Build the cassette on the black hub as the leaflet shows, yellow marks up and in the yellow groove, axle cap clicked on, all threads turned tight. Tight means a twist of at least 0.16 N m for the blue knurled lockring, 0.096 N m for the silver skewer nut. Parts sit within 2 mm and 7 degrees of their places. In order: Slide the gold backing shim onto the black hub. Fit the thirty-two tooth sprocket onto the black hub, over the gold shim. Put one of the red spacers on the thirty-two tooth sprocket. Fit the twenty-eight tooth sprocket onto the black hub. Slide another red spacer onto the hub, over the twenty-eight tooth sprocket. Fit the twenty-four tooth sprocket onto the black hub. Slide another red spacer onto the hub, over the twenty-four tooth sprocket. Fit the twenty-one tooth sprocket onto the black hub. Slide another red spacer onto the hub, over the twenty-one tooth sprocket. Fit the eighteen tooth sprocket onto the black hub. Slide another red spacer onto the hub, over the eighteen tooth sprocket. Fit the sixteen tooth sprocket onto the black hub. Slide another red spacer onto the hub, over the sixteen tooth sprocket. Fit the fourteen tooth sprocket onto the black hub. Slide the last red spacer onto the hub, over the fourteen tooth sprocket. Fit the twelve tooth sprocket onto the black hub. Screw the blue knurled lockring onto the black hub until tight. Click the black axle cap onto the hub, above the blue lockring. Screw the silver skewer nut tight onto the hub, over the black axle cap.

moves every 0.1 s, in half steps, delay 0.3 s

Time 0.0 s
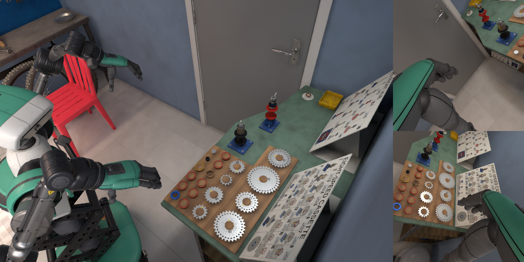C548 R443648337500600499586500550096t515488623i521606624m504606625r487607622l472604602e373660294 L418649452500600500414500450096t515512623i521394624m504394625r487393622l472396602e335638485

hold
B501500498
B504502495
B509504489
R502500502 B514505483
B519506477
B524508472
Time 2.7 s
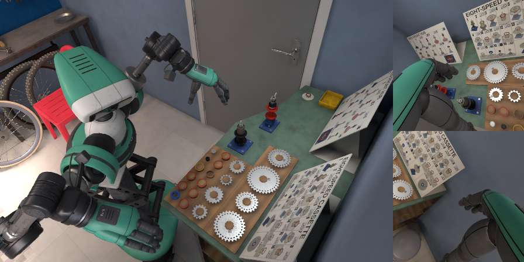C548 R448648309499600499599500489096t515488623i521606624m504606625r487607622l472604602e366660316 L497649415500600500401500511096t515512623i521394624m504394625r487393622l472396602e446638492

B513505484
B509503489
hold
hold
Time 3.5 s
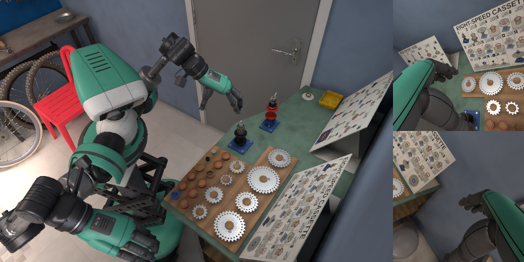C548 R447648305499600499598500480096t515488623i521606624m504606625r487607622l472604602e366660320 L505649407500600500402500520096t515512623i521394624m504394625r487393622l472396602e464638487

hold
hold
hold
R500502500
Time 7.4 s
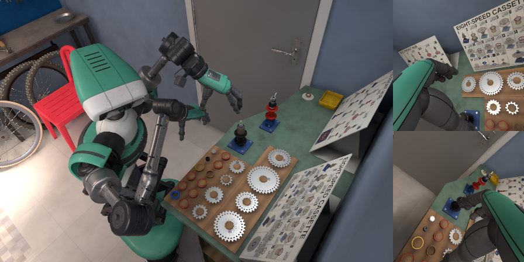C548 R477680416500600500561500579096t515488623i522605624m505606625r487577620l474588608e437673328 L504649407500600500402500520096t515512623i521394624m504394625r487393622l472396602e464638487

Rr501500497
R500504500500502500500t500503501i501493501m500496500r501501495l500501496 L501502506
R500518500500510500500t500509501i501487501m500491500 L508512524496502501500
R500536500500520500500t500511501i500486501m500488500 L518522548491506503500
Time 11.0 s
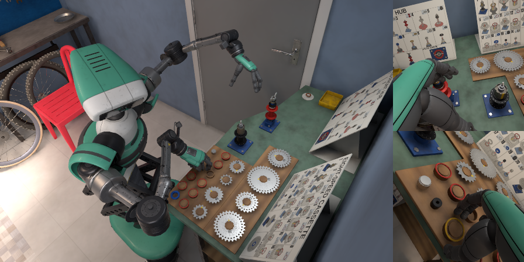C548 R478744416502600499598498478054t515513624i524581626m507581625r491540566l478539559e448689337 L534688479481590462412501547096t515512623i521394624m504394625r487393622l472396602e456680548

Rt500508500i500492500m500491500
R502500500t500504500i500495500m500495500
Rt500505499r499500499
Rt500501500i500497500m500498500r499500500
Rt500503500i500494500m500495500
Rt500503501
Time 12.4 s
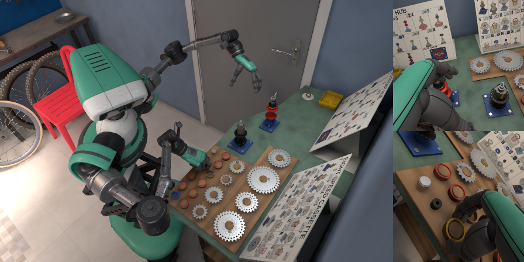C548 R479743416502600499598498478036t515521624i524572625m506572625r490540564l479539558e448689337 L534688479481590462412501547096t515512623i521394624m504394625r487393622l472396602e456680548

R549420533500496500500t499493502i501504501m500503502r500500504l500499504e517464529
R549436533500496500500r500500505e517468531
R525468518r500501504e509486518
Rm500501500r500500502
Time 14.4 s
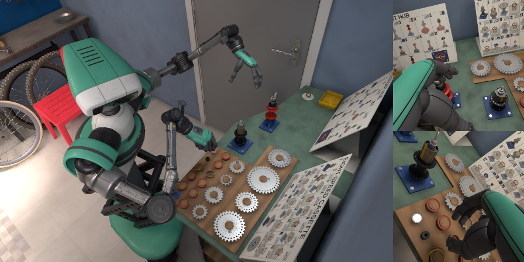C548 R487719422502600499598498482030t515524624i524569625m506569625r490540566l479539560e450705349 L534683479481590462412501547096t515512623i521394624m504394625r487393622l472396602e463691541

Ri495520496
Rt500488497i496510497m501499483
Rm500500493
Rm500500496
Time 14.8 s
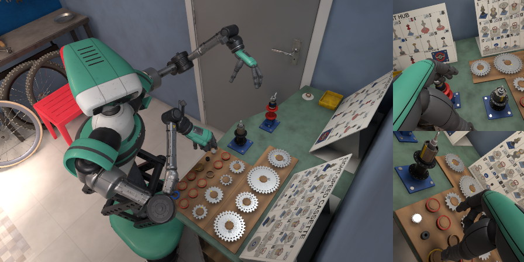C548 R487719422502600499598498482056t515499626i519596627m505544592r490540566l479539560e450705349 L534683479481590462412501547096t515512623i521394624m504394625r487393622l472396602e463691541

R500500498500498500500t500507501i499497501
R498496498500492500500t500511502i499491502e496486485
R496494497500482500500t500512501i500485502e491472470
R495494495500472500500t500510498i500487498e485466457
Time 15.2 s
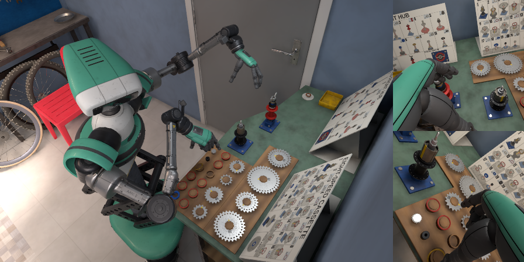C548 R487719422502600499598498482072t515488623i515606624m506543575r490540566l479539560e450705349 L534683479481590462412501547096t515512623i521394624m504394625r487393622l472396602e463691541

R491498490500466500500t500510493i500490494e476472451
R490500488500462500500t500511486i500491486e471486453
R490498488500460500500t501511484i501489484e469498456
R490498488500460500500t501510488i501490488e468504462
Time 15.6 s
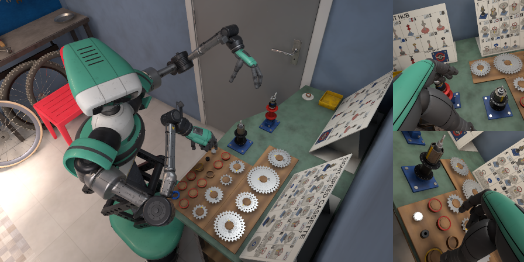C548 R487718421502600499600498493051t515501624i515590626m506543574r490540566l479539560e448700344 L534683479481590462412501547096t515512623i521394624m504394625r487393622l472396602e463691541

R490498488500462500500t501512494i501490495
R490500488500462500500t501510498i501490499
R489502490500462502500t501511500i501489500
R491502490502462502500i501495500
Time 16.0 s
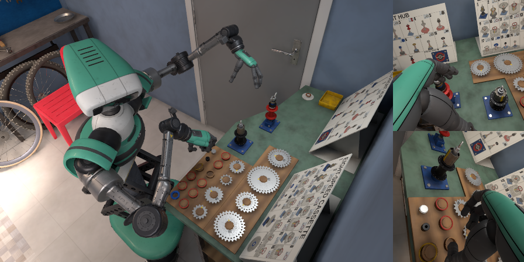C548 R485718419502600499598498517032t516514610i516578610m506543574r490540566l479539560e442699335 L534683479481590462412501547096t515512623i521394624m504394625r487393622l472396602e463691541

R491504490502462500500i501495500
R491506490500462500500i500499500
R493508491500460500500t500498498i501494498m500500499r500500499l500500499
R497508493500460500500t500498500i500499500m500501500r500501500l501500500
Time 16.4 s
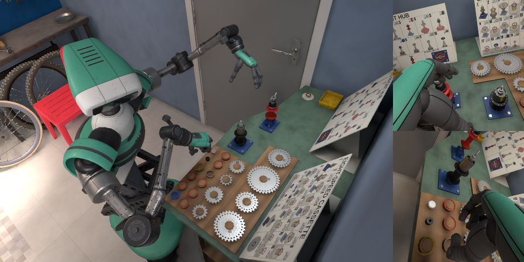C548 R483718417502600499590499544013t517527607i517566608m506543574r490540566l479539560e436700329 L534683479481590462412501547096t515512623i521394624m504394625r487393622l472396602e463691541

R496508497500462500500t500500499i500499500l501500500
R498508498500462500500t501507498i501495498m500500499r500500498l500500499
R498508498500462500500t500502500i499500500m500500501r500499500l500500501
R498512498500462500500t500502500i500498500m500499500l500501500
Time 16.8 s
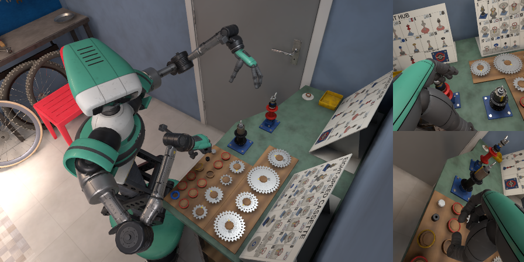C548 R481720415502600500572498570009t517529606i518561607m506543573r490540566l479539559e431702326 L534683479481590462412501547096t515512623i521394624m504394625r487393622l472396602e463691541

R498514500500462502500t500499502i499503502m500500501r500500501l500500501
R500514500500460500500t500499501
R500514500500460500500
R500516500500462500500i500501500
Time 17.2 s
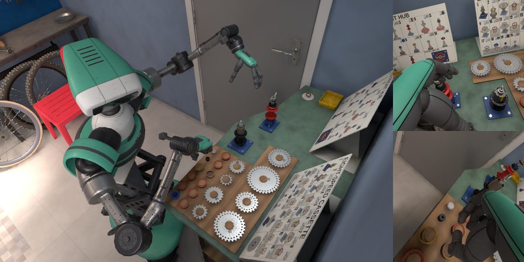C548 R481722415502600501550499587005t518532606i518560607m506543574r490540566l479539560e430703325 L534683479481590462412501547096t515512623i521394624m504394625r487393622l472396602e463691541

R500514500498462500500
R500514500498462500500e514502513
R500514500500462500500
R500516500500462500500
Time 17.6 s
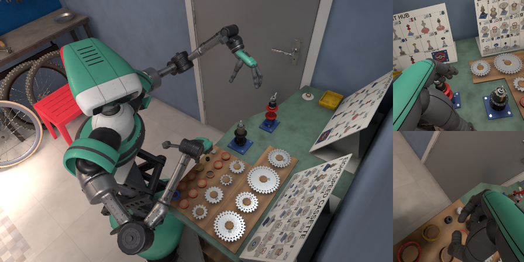C548 R481725415501600501524499597006t518531606i518562608m506543574r490540566l478539560e431706327 L534683479481590462412501547096t515512623i521394624m504394625r487393622l472396602e463691541

R498516500500460500500
R498514500498460502500
R500514500498462502500
R500514500498462500500
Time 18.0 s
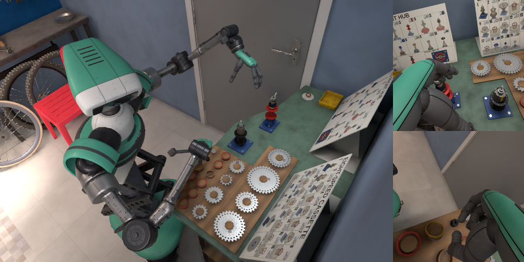C548 R481728415501600501497499600007t518531606i518562608m506543574r490540566l478539560e434707330 L534683479481590462412501547096t515512623i521394624m504394625r487393622l472396602e463691541

R500514500500462500500
R500514500500462500500
R500514500500462500500
R500514500498460500500
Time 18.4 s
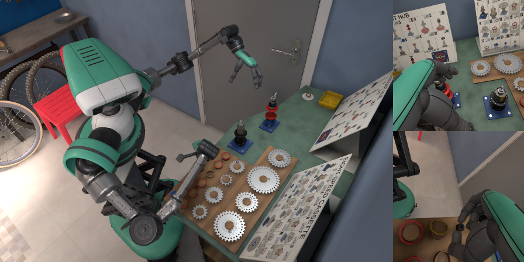C548 R481731415500600500469500595007t518531606i518562608m506543574r490540566l478539560e438708335 L534683479481590462412501547096t515512623i521394624m504394625r487393622l472396602e463691541

R500514500498462500500
R498514502498464500500
R498514500498466500500
R500510500500474500500e513492516
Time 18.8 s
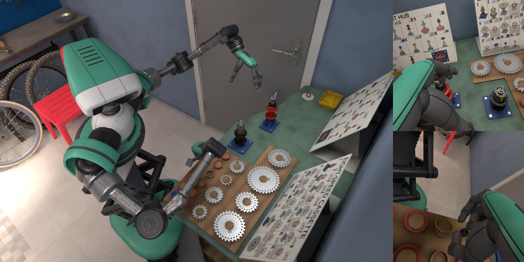C548 R481734415500600501447499585007t518531606i518562608m506543574r490540566l478539560e443709340 L534683479481590462412501547096t515512623i521394624m504394625r487393622l472396602e463691541

R500506500500482500500
hold
hold
hold
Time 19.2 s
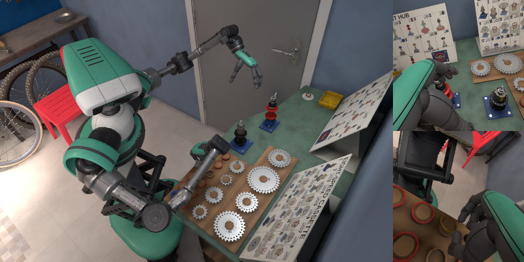C548 R481737415500600500427500568007t518531606i518562608m506543574r490540566l478539560e446709345 L534683479481590462412501547096t515512623i521394624m504394625r487393622l472396602e463691541

R498514498
R499528496
R499532496
R498524498
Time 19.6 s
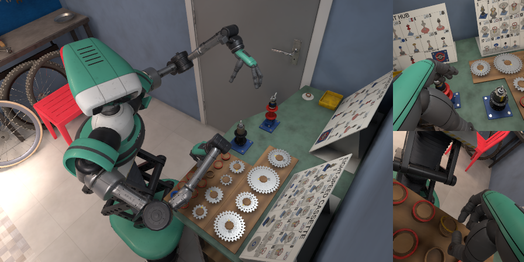C548 R481738415500600500423500564007t518531606i518562608m506543574r490540566l478539560e446708345 L534683479481590462412501547096t515512623i521394624m504394625r487393622l472396602e463691541

R498518500
R498514500
hold
R500502500
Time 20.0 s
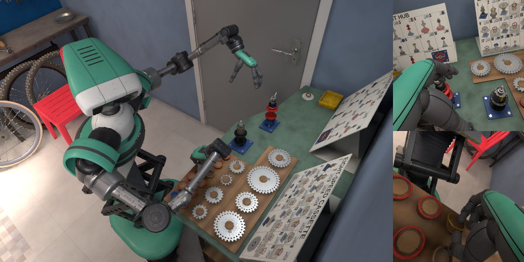C548 R481744414500600500424500564007t518531606i518562608m506543574r490540566l478539560e445711345 L534683479481590462412501547096t515512623i521394624m504394625r487393622l472396602e463691541

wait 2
Rt500503500i500497500
Rt500505500i500495500
hold
Rt500503500i501495500
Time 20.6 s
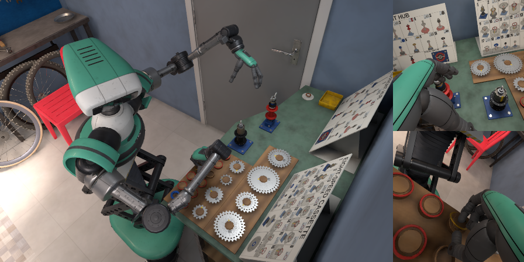C548 R481745414500600500424500564007t518531606i518562608m506543574r490540566l478539560e445711345 L534683479481590462412501547096t515512623i521394624m504394625r487393622l472396602e463691541

Ri501495500
Rt500501500i501495500
Rt500502500i500495500
Rt500503500
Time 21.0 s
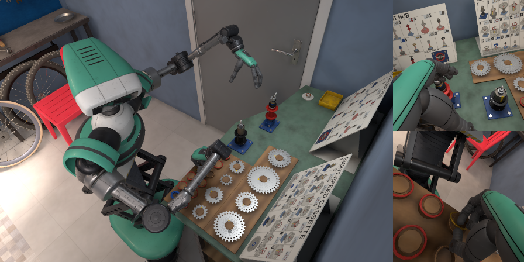C548 R481745414500600500424500564000t518536607i519557608m506543574r490540566l478539560e445711345 L534683479481590462412501547096t515512623i521394624m504394625r487393622l472396602e463691541

Rt500504500
Rt500504500i500499499
Rt500501499i501497498
Rt500503497i501494496m500500497r500500498l501500498
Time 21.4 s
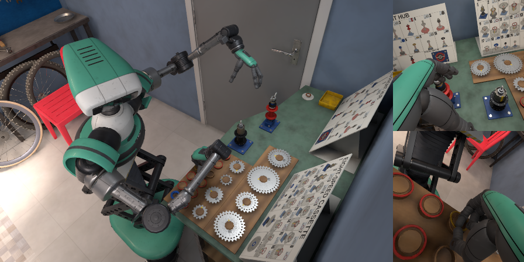C548 R481745414500600500424500564000t518538607i519552609m506543574r490540566l478539560e445711345 L534683479481590462412501547096t515512623i521394624m504394625r487393622l472396602e463691541

Rr500500497l501500497
R500498500m500500497
R500492500i501495497m500500497r500500497l501500497
R500484500m500500497r500500497
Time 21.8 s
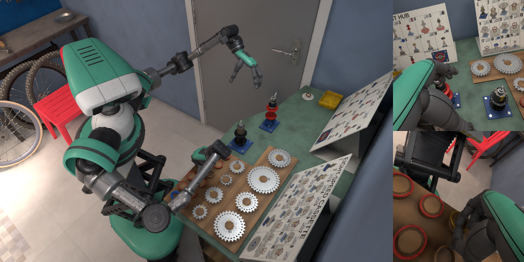C548 R481745414500600500424500564000t517539607i519552608m506543572r490540565l479539559e445711345 L534683479481590462412501547096t515512623i521394624m504394625r487393622l472396602e463691541

R500474500t501504498m500500497l500500498
R500468500m500500497r500500497l500500498
R500466500
R500470500t500504498m500500497r500501498l500501498
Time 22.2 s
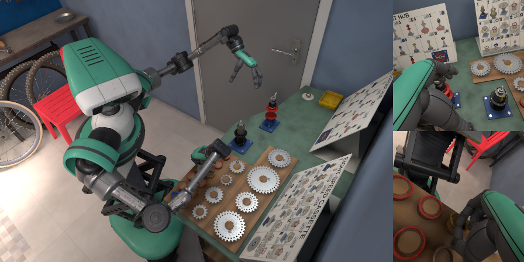C548 R481743414500600500424500565000t517538606i519552608m506544569r490540561l479539555e445711345 L534683479481590462412501547096t515512623i521394624m504394625r487393622l472396602e463691541

R500480500
hold
Rm500501499r499501499l500501499
hold
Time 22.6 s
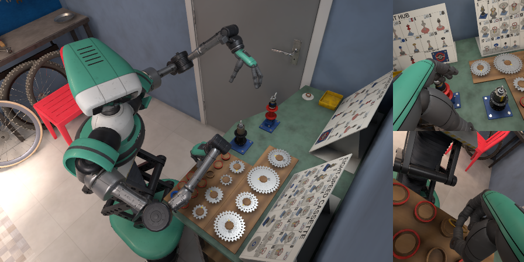C548 R481737414500600500424500564000t518539606i519551608m506544565r490540559l479540553e446709345 L534683479481590462412501547096t515512623i521394624m504394625r487393622l472396602e463691541

Rt500503499i501497498
R498498500t500501500i500499500r501500500
R498496500t500499500i500501500m500499501r501499501l500499501
R500496500t500498500
Rt500497500i500502500
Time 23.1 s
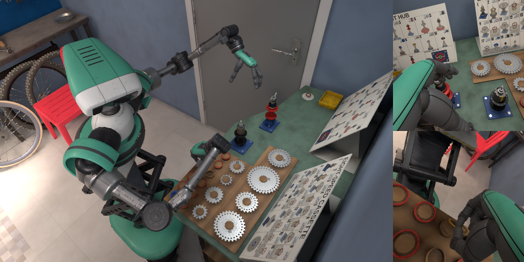C548 R481736414500600500424500564000t518539606i519551608m506544564r490541558l478541552e446708345 L534683479481590462412501547096t515512623i521394624m504394625r487393622l472396602e463691541

Rt500494500i499508500m500500502r500500502l500500502
Rt500492500i499511500m500498504
Rt500495500m500500506r499501504
Rm500500506r499500504l500500502
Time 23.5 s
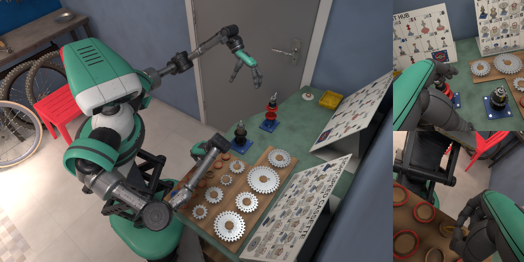C548 R481736414500600500424500564000t518537606i519553608m506544565r491540559l478540553e446708345 L534683479481590462412501547096t515512623i521394624m504394625r487393622l472396602e463691541

Rm500501505r500500504
Rr500500502
Rr500500502l501500502
hold
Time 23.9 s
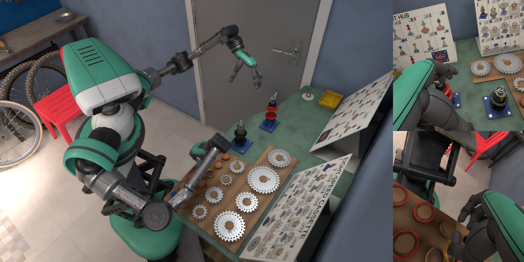C548 R481736414500600500424500564007t518531606i518563608m506543571r490541562l478540555e446708345 L534683479481590462412501547096t515512623i521394624m504394625r487393622l472396602e463691541

R500498500
R500496500500508500500l500500501
R502494498500518500500m500500501
R505494497500526500500
R507496495500532502500l500499501
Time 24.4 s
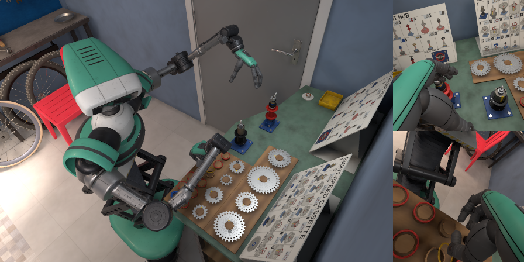C548 R481736414500600500424500564007t518531606i518563608m506543574r490540566l479540558e446708345 L534683479481590462412501547096t515512623i521394624m504394625r487393622l472396602e463691541

R511498494500536500500e484498475
R513500492500538500500e482496473
R513500492500538500500
R511498494500538500500
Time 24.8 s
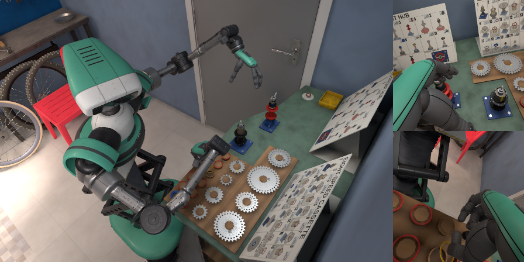C548 R482735414500600500435500576007t518531606i518563608m506543574r490540566l478540559e444709342 L534683479481590462412501547096t515512623i521394624m504394625r487393622l472396602e463691541

R511498494500538500500
R512500492500536500500
R513500492502536500500
R513498492502538498500
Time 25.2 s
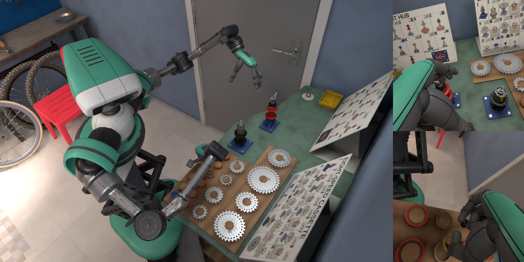C548 R484735412499600500458500591007t518531606i518563608m506543575r490540566l478539559e441708337 L534683479481590462412501547096t515512623i521394624m504394625r487393622l472396602e463691541

R513498492500538498500
R511500494500536500500
R509502493500534500500
R509502495500532500500
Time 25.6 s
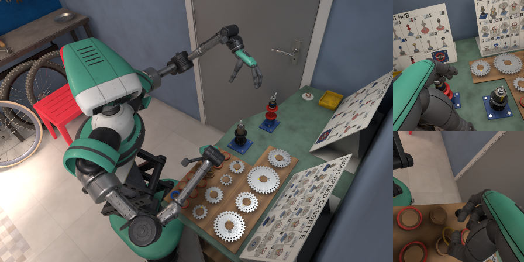C548 R487735411499600500484500599007t518531606i518563608m506543575r490540566l478539559e436709333 L534683479481590462412501547096t515512623i521394624m504394625r487393622l472396602e463691541

R505502497500526500500
R502502498500516500500
R500502500500508498500
hold
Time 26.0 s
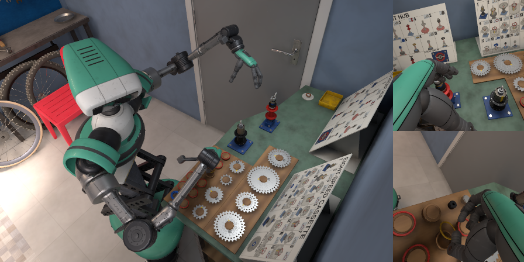C548 R489735409499600500509500600007t518531606i518563608m506543575r490540566l478539559e433709330 L534683479481590462412501547096t515512623i521394624m504394625r487393622l472396602e463691541

R500500500500500500500
hold
hold
hold
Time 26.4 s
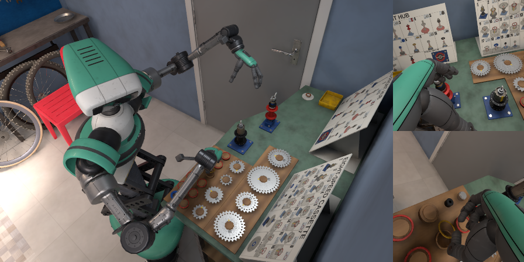C548 R490736409500600500517500598007t518531606i518563608m506543575r490540566l478539559e432709329 L534683479481590462412501547096t515512623i521394624m504394625r487393622l472396602e463691541

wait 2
R500496498500492500500
R503494496500482500500e512492504
R507496495500474500500
R510500491500468500500
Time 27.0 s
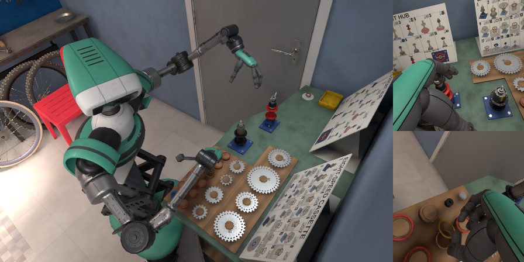C548 R490736409500600500517500599007t518531606i518563608m506543575r490540566l478539559e432709329 L534683479481590462412501547096t515512623i521394624m504394625r487393622l472396602e463691541

R509506493500462500500
R507512495500462500500
R502516498498464500500
R500514500498466500500
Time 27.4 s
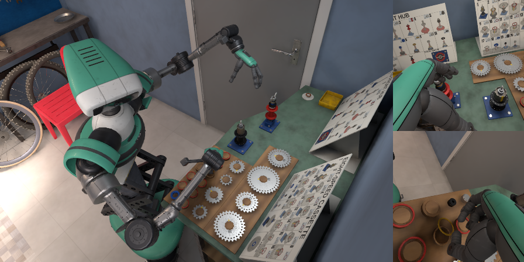C548 R491735408500600500500500600007t518531606i518563608m506543575r490540566l478539559e435708331 L534683479481590462412501547096t515512623i521394624m504394625r487393622l472396602e463691541

R500512500500472500500
R500510500500482500500
R500506500500492500500
hold
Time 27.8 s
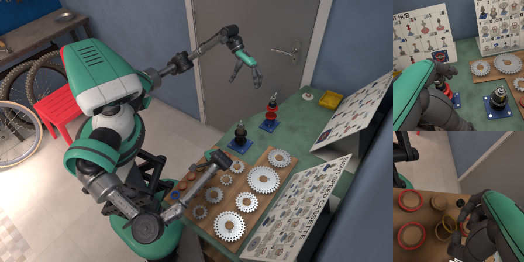C548 R492738407500600500471500596007t518531606i518563608m506543575r490540566l478539559e439709335 L534683479481590462412501547096t515512623i521394624m504394625r487393622l472396602e463691541

hold
R498512500
R498526500
R500530500
R500522500
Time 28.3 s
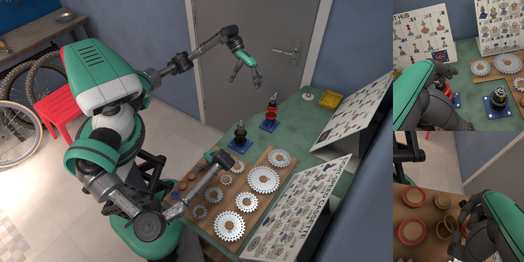C548 R492739407500600500466500594007t518531606i518563608m506543575r490540566l478539559e440709337 L534683479481590462412501547096t515512623i521394624m504394625r487393622l472396602e463691541

R500516500
R500514500
hold
hold
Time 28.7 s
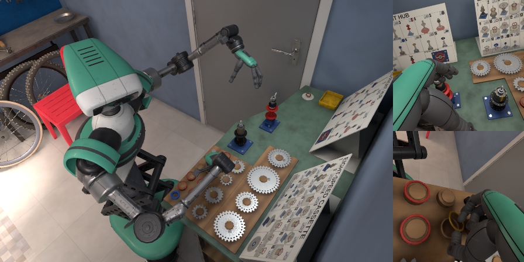C548 R492744407500600500466500594007t518531606i518563608m506543575r490540566l478539559e439711337 L534683479481590462412501547096t515512623i521394624m504394625r487393622l472396602e463691541

Ri499500500
hold
Rt500503500i500497500
Rt500505500i501495500
hold
Ri500495500
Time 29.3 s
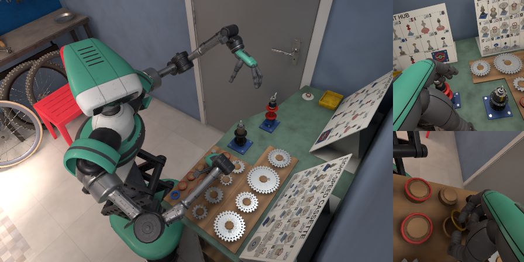C548 R492746408500600500466500594007t518531606i518563608m506543575r490540566l478539559e439712337 L534683479481590462412501547096t515512623i521394624m504394625r487393622l472396602e463691541

Ri500495500
Rt499501500i500495500
Rt500502500i501495500
Rt500503500
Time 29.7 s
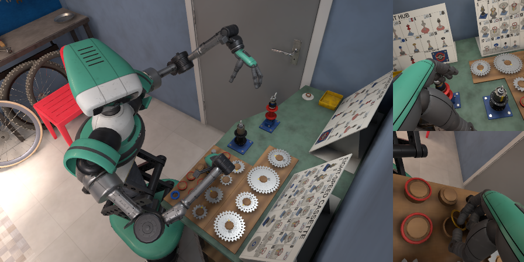C548 R492746408500600500466500594000t518535606i519558608m507543575r490540566l478539559e439712337 L534683479481590462412501547096t515512623i521394624m504394625r487393622l472396602e463691541

Rt500503500
Rt500500499
Rt500502498i500497498m500500498r500500499l501500499
Rt500503498i500496498m500500497r500500497l501500497
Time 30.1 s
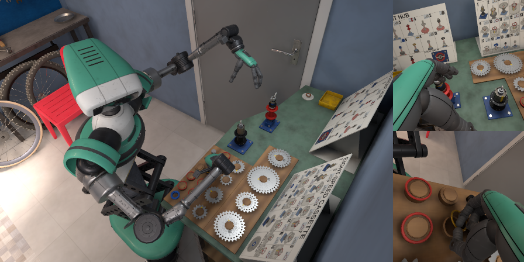C548 R492746407500600500466500594000t518537606i519552608m507543574r490540566l478539559e439712337 L534683479481590462412501547096t515512623i521394624m504394625r487393622l472396602e463691541

Rm500500497
Ri501496498m500500497r500500497l501500497
R498492500t501504498m500500497r500500497l501500498
R498484500m500500497l500500498
